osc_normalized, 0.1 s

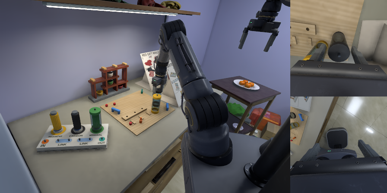R 441 -64 486, 0 0 -100, 0 -100 0, 110. L 544 365 115, 1 0 -100, 83 -55 1, 74. Base. Camera -374 374 603, 86 7 -50, 13 -99 8

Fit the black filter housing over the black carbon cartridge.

[0.000, 0.000, 0.000, 0.000, 0.000, 0.000, -1.00, 0.000, 0.000, 0.000, 0.000, 0.000, 0.000, 0.10, 0.000, 0.000, 0.000]
